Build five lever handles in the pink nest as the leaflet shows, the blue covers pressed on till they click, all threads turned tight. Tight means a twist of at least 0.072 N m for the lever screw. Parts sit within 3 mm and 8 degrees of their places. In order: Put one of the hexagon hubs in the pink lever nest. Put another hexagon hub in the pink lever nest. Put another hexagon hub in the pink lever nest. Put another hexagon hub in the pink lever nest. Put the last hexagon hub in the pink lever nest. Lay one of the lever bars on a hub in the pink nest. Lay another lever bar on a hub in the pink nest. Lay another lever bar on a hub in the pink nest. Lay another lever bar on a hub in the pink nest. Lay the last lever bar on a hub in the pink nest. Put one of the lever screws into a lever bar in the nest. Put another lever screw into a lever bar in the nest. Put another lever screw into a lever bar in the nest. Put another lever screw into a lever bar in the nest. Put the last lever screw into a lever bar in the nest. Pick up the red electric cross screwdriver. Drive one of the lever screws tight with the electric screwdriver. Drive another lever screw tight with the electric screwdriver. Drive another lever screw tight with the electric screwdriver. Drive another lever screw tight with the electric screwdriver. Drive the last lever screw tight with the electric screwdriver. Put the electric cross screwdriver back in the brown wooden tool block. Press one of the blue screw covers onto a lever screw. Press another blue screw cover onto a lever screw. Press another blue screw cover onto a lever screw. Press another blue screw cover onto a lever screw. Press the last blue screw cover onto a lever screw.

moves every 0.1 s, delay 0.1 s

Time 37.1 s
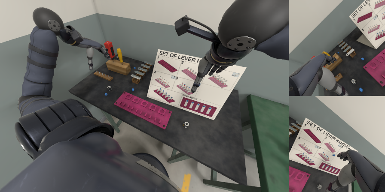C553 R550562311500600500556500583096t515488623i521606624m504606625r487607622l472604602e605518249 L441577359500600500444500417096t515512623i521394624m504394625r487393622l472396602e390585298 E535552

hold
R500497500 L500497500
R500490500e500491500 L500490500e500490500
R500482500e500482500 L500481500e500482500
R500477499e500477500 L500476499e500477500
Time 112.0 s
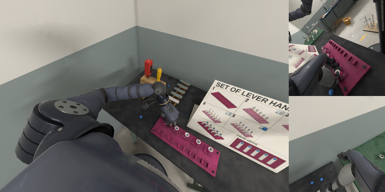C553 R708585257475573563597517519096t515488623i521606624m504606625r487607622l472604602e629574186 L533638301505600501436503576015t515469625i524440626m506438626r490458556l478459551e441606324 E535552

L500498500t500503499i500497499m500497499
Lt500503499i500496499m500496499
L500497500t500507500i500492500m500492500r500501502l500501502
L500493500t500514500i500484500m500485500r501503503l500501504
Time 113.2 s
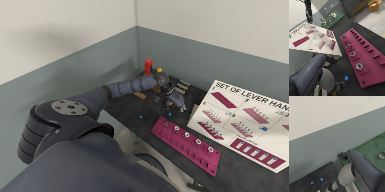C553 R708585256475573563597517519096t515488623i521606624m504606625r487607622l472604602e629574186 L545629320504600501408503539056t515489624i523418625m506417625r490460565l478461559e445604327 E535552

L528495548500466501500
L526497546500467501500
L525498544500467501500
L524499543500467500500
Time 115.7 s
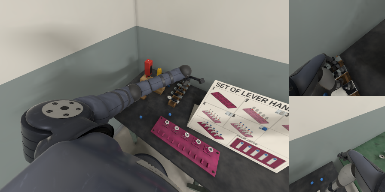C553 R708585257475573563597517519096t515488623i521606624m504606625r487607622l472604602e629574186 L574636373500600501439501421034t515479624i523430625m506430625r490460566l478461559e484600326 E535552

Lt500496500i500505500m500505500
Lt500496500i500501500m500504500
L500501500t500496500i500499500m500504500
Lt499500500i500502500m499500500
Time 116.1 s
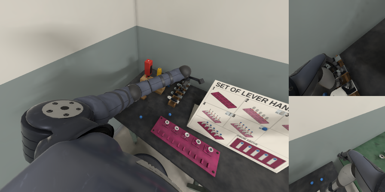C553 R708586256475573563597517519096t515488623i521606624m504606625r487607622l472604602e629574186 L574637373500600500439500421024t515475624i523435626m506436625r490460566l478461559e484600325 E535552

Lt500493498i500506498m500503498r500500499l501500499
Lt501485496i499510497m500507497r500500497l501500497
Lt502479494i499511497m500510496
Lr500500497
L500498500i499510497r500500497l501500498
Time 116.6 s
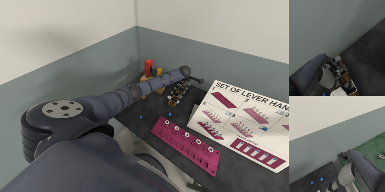C553 R708585256475573563597517519096t515488623i521606624m504606625r487607622l472604602e629574186 L574637373500600500439500421021t515473624i524437625m507437624r490460563l479461557e484600325 E535552

L500493500t502480494i498511497l501499498
L500487499500501500500r500500497l500500498
L498479496500505500500r500499497l500500498
L494475489500511500500t501486496i499507497m499506498l500500498
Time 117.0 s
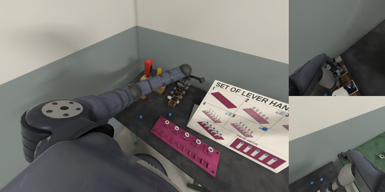C553 R708586256475573563597517519096t515488623i521606624m504606625r487607622l472604602e629574186 L574634372500600500438500422020t515473624i523437626m507437624r490460560l479460554e484600326 E535552

L485476474499518500500t501484495i499509497m499507497r500499498l500499498
L477481459498524501500t502482495i499510497m499508497r500499498l500499498e467504508
L473485451498528502500t502480494i499511497m500509497
L471488447498530503500r499499499l500499499
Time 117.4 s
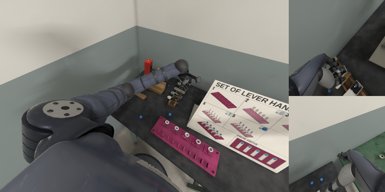C553 R708585256475573563597517519096t515488623i521606624m504606625r487607622l472604602e629574186 L567624359499600500418499443021t515473624i524437625m506437625r490459557l478459552e475600329 E535552

L471490445498530503500m500509496r499498499
L472491445499530503500
L471494445499531503500
L470496445499531504500
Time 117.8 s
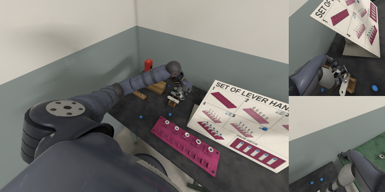C553 R708585256475573563597517519096t515488623i521606624m504606625r487607622l472604602e629574186 L555620336495600501401495483020t515473624i524437625m506437625r490457556l478459551e462602330 E535552

L469500445499531504500
L469504446499530503500
L469509447499528503500
L468514449500527503500
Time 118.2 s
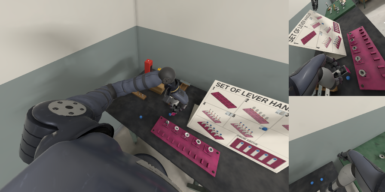C553 R708585257475573563597517519096t515488623i521606624m504606625r487607622l472604602e629574186 L542621313491600504404491528020t515473624i524437625m506437625r490457556l478459551e453603329 E535552

L471517456500522502500
L477518464499517501500
L485515475499511501500
L491511486499506501500
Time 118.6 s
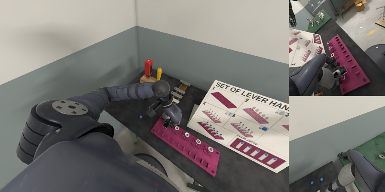C553 R708585257475573563597517519096t515488623i521606624m504606625r487607622l472604602e629574186 L531628296491599507417488555020t515473624i524437625m506437625r490457556l478459551e447606326 E535552

L496505493
hold
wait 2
L500501501
L499503501
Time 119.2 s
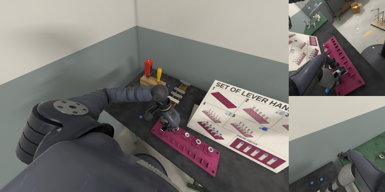C553 R708585256475573563597517519096t515488623i521606624m504606625r487607622l472604602e629574186 L530630293490599507419488557020t515473624i524437625m506437625r490457556l478459551e445607325 E535552

L499504500t503480493i498511496
L499503500
L500503499
L501503499
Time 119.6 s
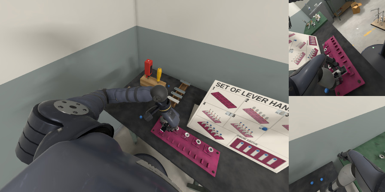C553 R708585256475573563597517519096t515488623i521606624m504606625r487607622l472604602e629574186 L529631293490599507419488557020t516473624i524437625m506437625r490457556l478459551e444607324 E535552

L501502499499500499500
L500502500498500497500
L497501502496500494500
L495500503494500491500
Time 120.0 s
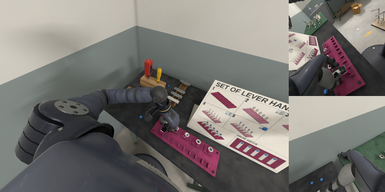C553 R708586256475573563597517519096t515488623i521606624m504606625r487607622l472604602e629574186 L530633293492600506419490557020t516473624i524437625m506437625r490457556l478459551e443608323 E535552

L496500502
hold
hold
hold
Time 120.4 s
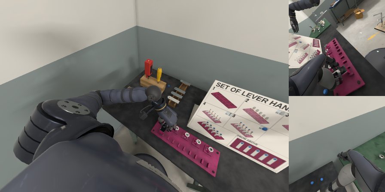C553 R708585256475573563597517519096t515488623i521606624m504606625r487607622l472604602e630574186 L529633294500600500418500558020t516473624i524437625m506437625r490457556l478459551e437608321 E535552

L500499500499501499500
L499499500499503499500
L499501500500502500500
L500502500
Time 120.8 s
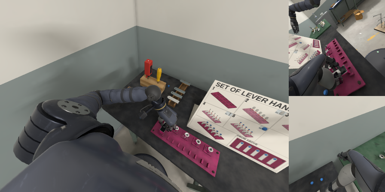C553 R708585257475573563597517519096t515488623i521606624m504606625r487607622l472604602e629574186 L529633294501600499420501559020t516473624i524437625m506437625r490457556l478459551e436608322 E535552

L500503500
L500503500
L499503500
L500503500
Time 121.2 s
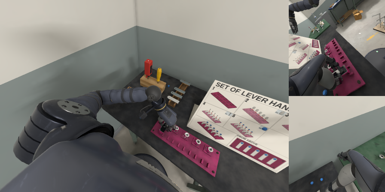C553 R708586257475573563597517519096t515488623i521606624m504606625r487607622l472604602e629574186 L529634294501600500420501560020t516473624i524437625m506437624r490457556l478459551e436608321 E535552

L500503500
hold
hold
hold
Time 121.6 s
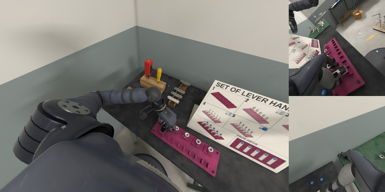C553 R708585256475573563597517519096t515488623i521606624m504606625r487607622l472604602e629574186 L529635294501600500420501560020t516473624i524437625m506437624r490457556l478459551e436608321 E535552

Lt501490498i499506499m500504499
L500498500t501500500i500501500m500501500
Lt500502500i500499500m500499500
L500498500t500502500i500497500m500497500
L499498500t500503500i500496500m500496500
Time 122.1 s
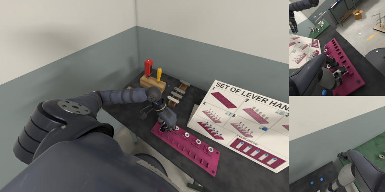C553 R708585256475573563597517519096t515488623i521606624m504606625r487607622l472604602e629574186 L529635294501600500420501560024t516476624i524436626m507436625r490457556l478459551e436608321 E535552

L499497500t500507500i500490500m500491500r500501502l500501501
L500493500t499514500i500484500m500484500r501503503l500501504
L501488501500499500500t499511500r500502506l500501503
L507486510500493500500t499506500m500491500r500501504l501501505
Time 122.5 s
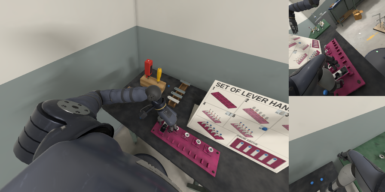C553 R708585256475573563597517519096t515488623i521606624m504606625r487607622l472604602e629574186 L529633294501600500420501560047t516485624i524423626m507423625r490459558l478460553e436608322 E535552

L514486523500486500500
L523487537500480500500r500500502l500500503
L530489548500477500500r500500502l500500502
L533492552500476500500r500500502
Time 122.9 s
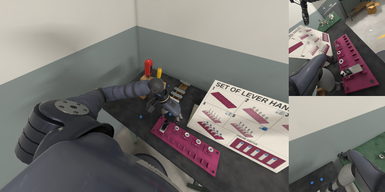C553 R708585257475573563597517519096t515488623i521606624m504606625r487607622l472604602e629574186 L536627306501600500408501540055t515489624i524418626m507418625r490460563l478460558e440606324 E535552

L533494554500476500500r500500502
L533497555501474500500r500500502l501500501
L532500555501472500500r500500502
L532501555501470500500
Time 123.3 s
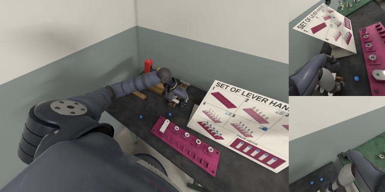C553 R708585257475573563597517519096t515488623i521606624m504606625r487607622l472604602e629574186 L550625329500600499400500503055t515488624i524418626m507418625r490460565l479460559e451605327 E535552

L532501555501468500500
L532502555501467500500
L531502555501468500500
L531503555502469500500
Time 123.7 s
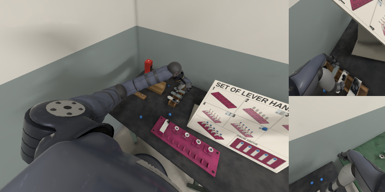C553 R708585256475573563597517519096t515488623i521606624m504606625r487607622l472604602e629574186 L564625353500600499409499458055t515488624i524418626m507418625r490460566l479460559e465603328 E535552

L531504554502471500500
L530506548501475500500
L526508540501481500500
L518508528502488500500
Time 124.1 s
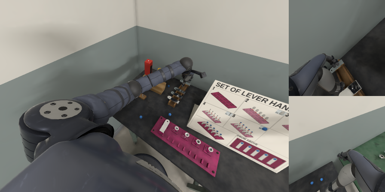C553 R708586256475573563597517519096t515488623i521606624m504606625r487607622l472604602e629574186 L576627375500600498433499426055t515488624i524418626m507418625r490460566l479460559e485596328 E535552

L511507516502493499500
L505504507
L501502502
hold
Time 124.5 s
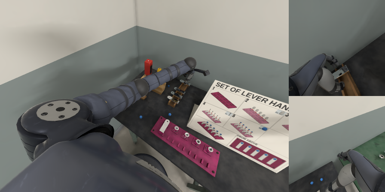C553 R708585256475573563597517519096t515488623i521606624m504606625r487607622l472604602e629574186 L581630381500600500440500420055t515488624i524418626m507418625r490460566l479460559e494592326 E535552

hold
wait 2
L499500500
L499500501
hold
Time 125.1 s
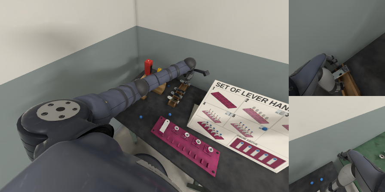C553 R708585256475573563597517519096t515488623i521606624m504606625r487607622l472604602e629574186 L580630381500600500440500420055t515488624i524418626m507418625r490460566l479460559e494592326 E535552

hold
hold
L500503500t500495500i500505499m500505500
L501507502
L502511503t500495500i500505500m500505500
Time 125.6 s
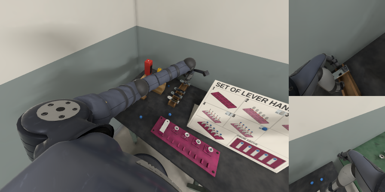C553 R708585257475573563597517519096t515488623i521606624m504606625r487607622l472604602e629574186 L581631382500600500440500420050t515486624i524421625m507420625r490460566l479460559e494592326 E535552

L503513503t500496500i500505500m500505500
L502512502t500496500
L501509501t500499500i500501500m499500500
L500505500t500492499i499503500m500503499r500500499l500500499
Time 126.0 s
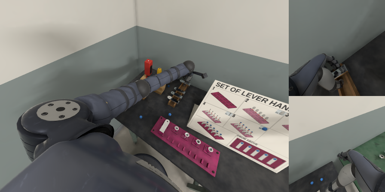C553 R708586257475573563597517519096t515488623i521606624m504606625r487607622l472604602e629574186 L581636383500600500440500420040t515481624i524427625m507426625r490460566l479460559e495592325 E535552

Lt500498500i500501500m500501500r500500501l500501500
Lt501491499i500505500m500506499r500500498l500500499
Lt500502501i500499501m500500501r500500501l500500501
Lt500499501i500503501m500502501
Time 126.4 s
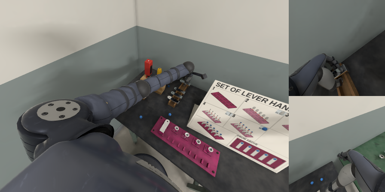C553 R708585256475573563597517519096t515488623i521606624m504606625r487607622l472604602e629574186 L582637383500600500440500420031t516475624i524429625m506429624r490460565l479461559e496592325 E535552

L500500501t499498501i500505500m500503501r500500501
Li500507500m500505500
L501500501t500495500i500507500m500506500
Lt500495500i500501500m500505500
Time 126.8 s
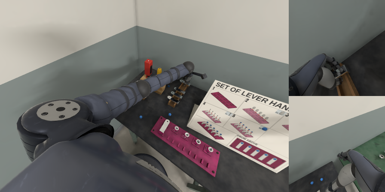C553 R708585256475573563597517519096t515488623i521606624m504606625r487607622l472604602e629574186 L582637383500600500440500420025t515474625i524434626m506433625r490460566l479461560e496592325 E535552

Lt500499500m500505500
L500499500t500495499i500505499m500502499
Lt501487496i499510497m500506497r500500498l500500498
Lt502479493i499513496m500509495r500500497l501500497
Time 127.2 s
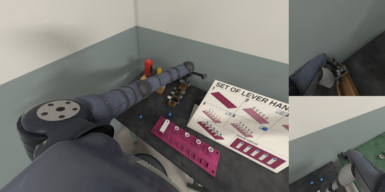C553 R708585256475573563597517519096t515488623i521606624m504606625r487607622l472604602e629574186 L582637383500600500440500420022t515473625i524435626m506435626r490460566l479461560e496592325 E535552

Lt502477492i498512496m499510495r500500497
Lt502481494i499510497m499508497r500500497l501499497
Lt502485496i499509498m499506498r500500497
Lr500500497l500500498
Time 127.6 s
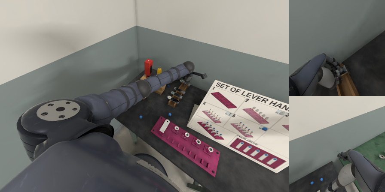C553 R708585256475573563597517519096t515488623i521606624m504606625r487607622l472604602e629574186 L582637383500600500440500420020t514472624i524437625m506436625r490460562l479460556e496592325 E535552

Lr500500497l500500498
Ll500500498
Lr500499497l500499498
hold
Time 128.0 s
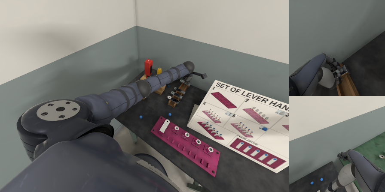C553 R708585256475573563597517519096t515488623i521606624m504606625r487607622l472604602e629574186 L582637383500600500440500420021t515472624i524437626m506435625r490460559l479460553e496592325 E535552

hold
L500493500r500499499l500499498
L500486498
L498480493500504501500
